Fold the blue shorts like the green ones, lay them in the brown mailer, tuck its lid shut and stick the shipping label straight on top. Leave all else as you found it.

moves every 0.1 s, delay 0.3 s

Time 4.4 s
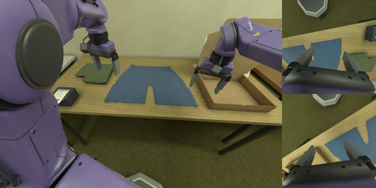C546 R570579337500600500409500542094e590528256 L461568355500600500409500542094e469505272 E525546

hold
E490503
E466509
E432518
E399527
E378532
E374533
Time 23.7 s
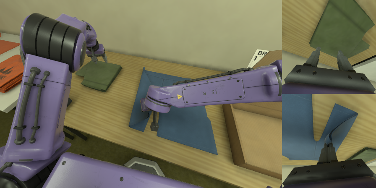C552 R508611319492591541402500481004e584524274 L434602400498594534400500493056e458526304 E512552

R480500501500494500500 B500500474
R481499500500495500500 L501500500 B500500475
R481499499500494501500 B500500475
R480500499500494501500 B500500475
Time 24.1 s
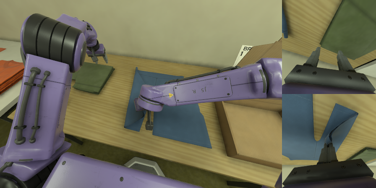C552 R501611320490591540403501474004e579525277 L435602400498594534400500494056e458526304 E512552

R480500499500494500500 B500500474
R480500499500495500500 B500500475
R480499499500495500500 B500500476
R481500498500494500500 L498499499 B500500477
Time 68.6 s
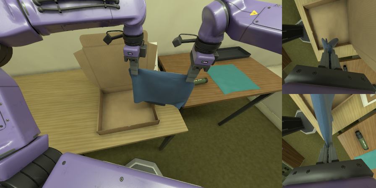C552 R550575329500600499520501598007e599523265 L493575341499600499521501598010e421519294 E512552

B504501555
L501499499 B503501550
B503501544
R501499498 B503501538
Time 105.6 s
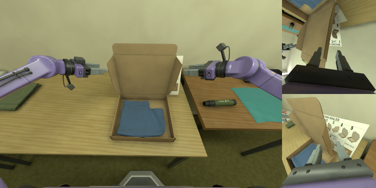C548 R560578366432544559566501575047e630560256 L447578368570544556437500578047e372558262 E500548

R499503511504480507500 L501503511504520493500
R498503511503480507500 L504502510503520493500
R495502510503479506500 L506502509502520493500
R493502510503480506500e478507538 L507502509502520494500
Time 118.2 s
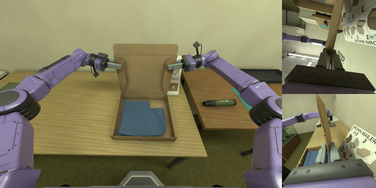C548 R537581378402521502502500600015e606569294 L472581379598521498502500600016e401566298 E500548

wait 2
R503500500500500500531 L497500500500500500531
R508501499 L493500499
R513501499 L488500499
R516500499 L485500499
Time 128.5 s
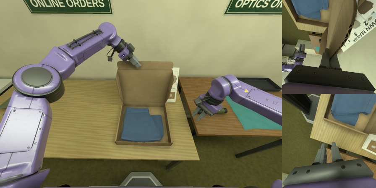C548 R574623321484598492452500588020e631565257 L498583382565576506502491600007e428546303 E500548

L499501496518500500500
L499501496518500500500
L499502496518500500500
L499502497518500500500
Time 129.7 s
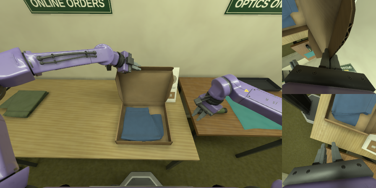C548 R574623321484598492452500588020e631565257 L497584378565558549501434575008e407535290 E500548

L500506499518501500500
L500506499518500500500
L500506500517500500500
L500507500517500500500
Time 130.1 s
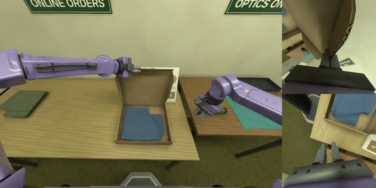C548 R574623321484598492452500588020e631565257 L497585376565545560501420559007e409529286 E500548

L500507501517500500500
L500507501517500501500
L499507501517499501500
L499507501517499500500
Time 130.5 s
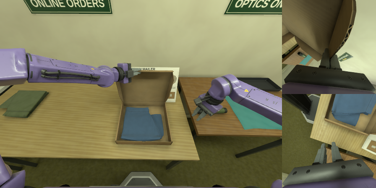C548 R574623321484598492452500588020e631565257 L497587375566530569500408540007e418522284 E500548

L499508501517499500500
L500508501516499500500
L500508502516499500500
L500508502516500500500
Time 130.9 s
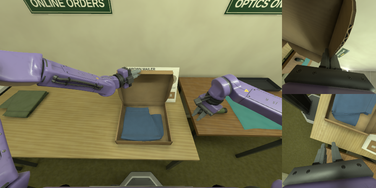C548 R574623321484598492452500588020e631565257 L497589374566512574500401516007e424522287 E500548

L500508503517500500500
L500508503517500500500
L500508502516500500500
L500508502516500500500
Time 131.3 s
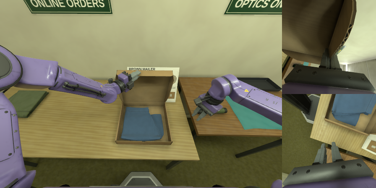C548 R574623321484598492452500588020e631565257 L497590374566498575500400498007e427526292 E500548

L500508503516500500500
L500508503516500500500
L500508503513500500500
L500507503510500500500
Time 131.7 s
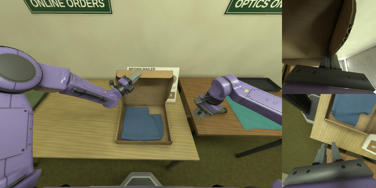C548 R574623321484598492452500588020e631565257 L497592375566481573499403476007e429534297 E500548

hold
hold
hold
L500504502496499500500
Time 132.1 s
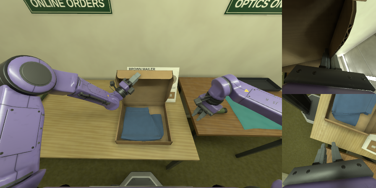C548 R574623321484598492452500588020e631565257 L497593375566471569499408462007e430540301 E500548

L500504502493499500500
L500503502488499500500
L501502502484500500500
L501502502481500500500
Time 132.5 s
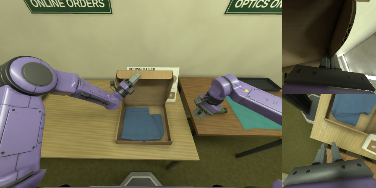C548 R574623321484598492452500588020e631565257 L497593375566474571499406466007e430539300 E500548

L501502502480500501500
L501501502480500501500
L501500503481500501500
L501500503481500500500e494484486
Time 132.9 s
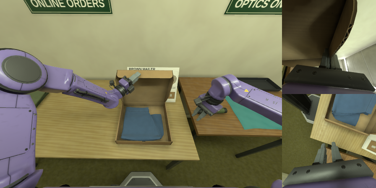C548 R574623321484598492452500588020e631565258 L497592375566487574499401484007e430531296 E500548

L501500502480500500500
L501500502480500501500
L501499502480500501500
L501499503481500501500
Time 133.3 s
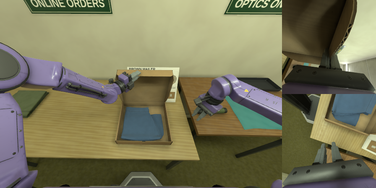C548 R574623321484598492452500588020e631565257 L497590375566505575500400506007e428525290 E500548

L501499503481500501500
L501499504480500501500
L501499504481500500500
L502500504484500500500
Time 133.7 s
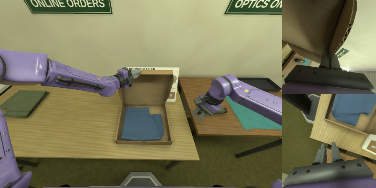C548 R574623321484598492452500588020e631565257 L497588376566522572500404529007e425520285 E500548

L501501503487500500500
hold
hold
hold
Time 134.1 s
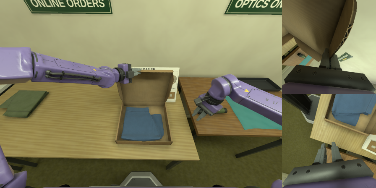C548 R574623321484598492452500588020e631565257 L498587376566537566501412548007e418522285 E500548

hold
hold
L500500501500500500500
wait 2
L500501501
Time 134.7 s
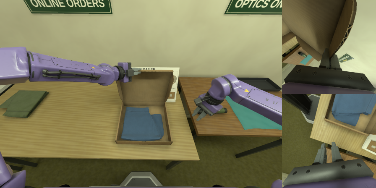C548 R574623321484598492452500588020e631565257 L497587376566537566501412548007e416523284 E500548

hold
L500500500500500500500
hold
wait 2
L500500500500500500531
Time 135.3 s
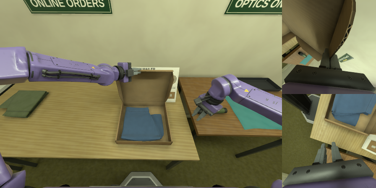C548 R574623321484598492452500588020e631565257 L497587376566537566501412548007e416522284 E500548

hold
hold
hold
hold
hold
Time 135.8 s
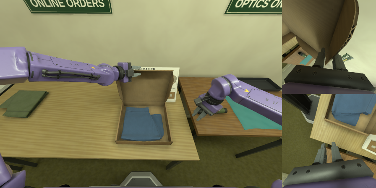C548 R574623321484598492452500588020e631565257 L497587376566537566501412548038e416522284 E500548

L500498496496499500500
L500496491493499500500
L500488483490500501500
L500483477489500501500
L500479482485500500500
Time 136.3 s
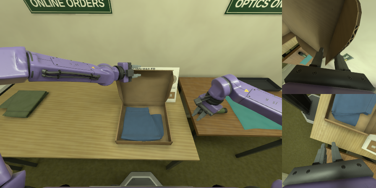C548 R574623321484598492452500588020e631565257 L497586375565540565500414552038e415522283 E500548

L500480491482500500500
L499483502480500500500
L498485508480500501500
L500489510480500500500
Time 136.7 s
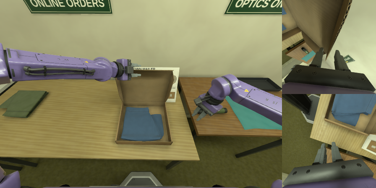C548 R574623321484598492452500588020e631566258 L498579369565551557501425566038e405526282 E500548

L501491510481501500500
L502496509481501500500
L501499510481500501500
L502502510480500501500
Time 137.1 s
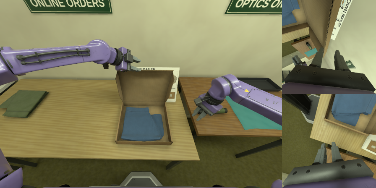C548 R574623321484598492452500588020e631565257 L497575372565563542501444583038e405533287 E500548

L504503511480500500500
L507503510480500500500
L509503511481500500500
L511504511481500501500
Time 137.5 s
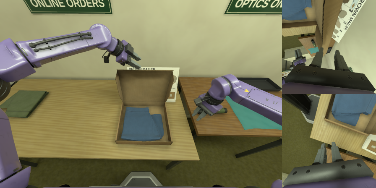C548 R574623321484598492452500588020e631565257 L498574375564572527501464593038e413536294 E500548

L511505511482500501500
L510505510484500500500
L507504507488500500500
hold
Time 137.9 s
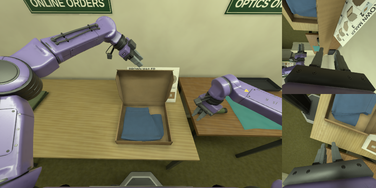C548 R574623321484598492452500588020e631565257 L501576379564576508501488599038e429543302 E500548

L500501501
hold
L499500500
hold
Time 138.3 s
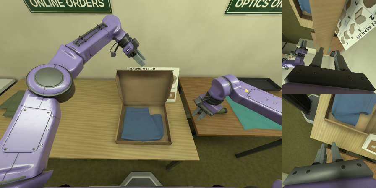C548 R574623321484598492452500588020e630565257 L504577381564577497502502600038e439549305 E500548

hold
hold
L500503499
L500506498
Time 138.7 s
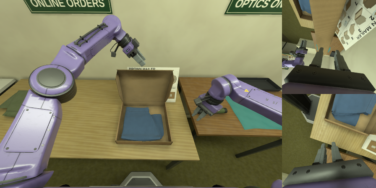C548 R574623321484598492452500588020e631565257 L504577381564577497502502600038e440549305 E500548

L499511498501500500500
L499515498
L500517498501500500500
L500517498
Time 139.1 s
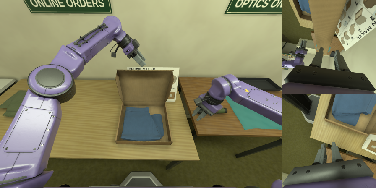C548 R574623321484598492452500588020e631565257 L504579381564577498502502600038e438548305 E500548

L500518498
L500520498
L500521499
L500521500
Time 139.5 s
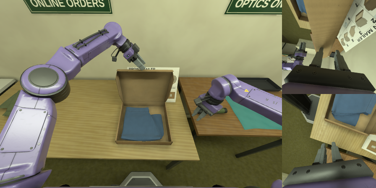C548 R574623321484598492452500588020e631565257 L504585380564577499501501600038e434549305 E500548

L500518500
L500515501
L500511501
hold
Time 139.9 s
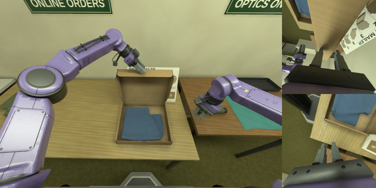C548 R574623321484598492452500588020e631566257 L504590380565576498501501600038e431550305 E500548

hold
hold
hold
L500505496501501500492
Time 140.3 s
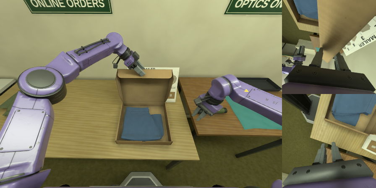C548 R574623321484598492452500588020e631565257 L504593379565576498501501600038e431551305 E500548

L500506491
L500508483501501501500
L499510477
L499512473
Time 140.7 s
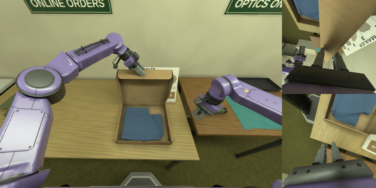C548 R574623321484598492452500588020e631565257 L504593377565576499502500600031e429549305 E500548

L499513473
L499513474e478494491
L499512474
L499512474
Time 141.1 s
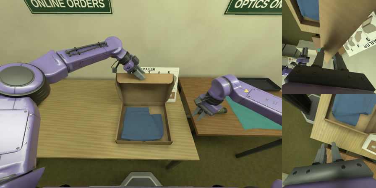C548 R574623321484598492452500588020e631566258 L503595368564576499502499600032e420545301 E500548

L499512473
L499513474
L499515474
L498516475
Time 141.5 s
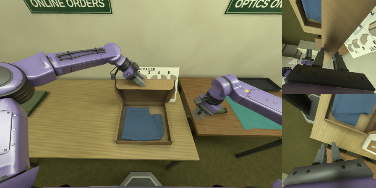C548 R574623321484598492452500588020e631565257 L503598359564576499502499600032e413542298 E500548

L498517475500500501500
L498517477503500501500
L498517478506500500500
L498518479508500500500
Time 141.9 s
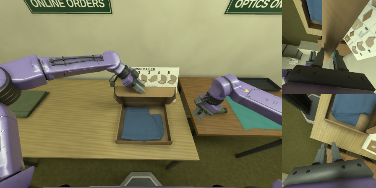C548 R574623321484598492452500588020e631565258 L503602348564576500502498600032e408540294 E500548

L498518480510500501500
L498519481510500501500
L499519481510500501500
L499519481510501500500
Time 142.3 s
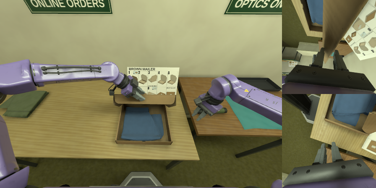C548 R574623321484598492452500588020e631565258 L503608340565576509502487599032e404538290 E500548

L499520481510501501500
L499520482510500501500
L499520482510500501500
L499520483510500500500
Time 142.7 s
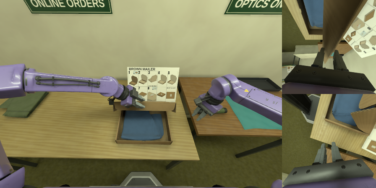C548 R574623321484598492452500588020e631565257 L503614333565574517502476597032e404533287 E500548

L499520483510501500500
L499521483510500500500
L499521484509500500500
L499518487508500500500
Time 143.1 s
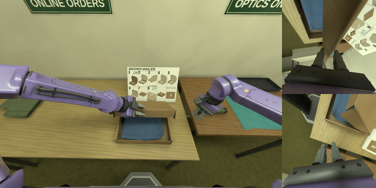C548 R574623321484598492452500588020e631565257 L503621327565571527502463593032e413523284 E500548

L499513491506500500500e535492498
L498507495
hold
hold
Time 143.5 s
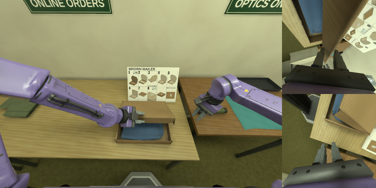C548 R574623321484598492452500588020e630565257 L502627321565568534502453588032e430517283 E500548

L499501500
hold
L500501500
L501503498502500501500
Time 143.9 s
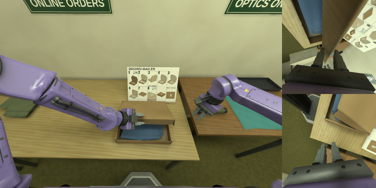C548 R574623321484598492452500588020e631565257 L502628321565567535502453588032e432517282 E500548

L501506495503500500500
L501511491505500500500
L501514489507500500500
L501517488508500500500
L500518489508500500500
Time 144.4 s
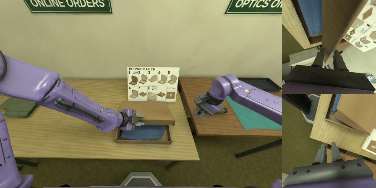C548 R574623321484598492452500588020e631565257 L502629320565567536502450587032e437516282 E500548

L500518490508500500500
L499519491508500500500
L499519491508500500500e520521516
L499519492507500500500e509524520
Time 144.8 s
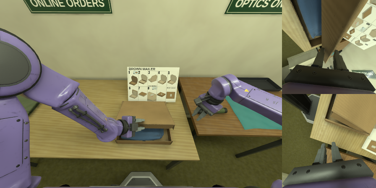C548 R574623321484598492452500588020e631565257 L502635316565562543502442581032e449520285 E500548

L499516493506500500500e501523519
L499512495505500500500e499519515
L499507497e499511509
hold
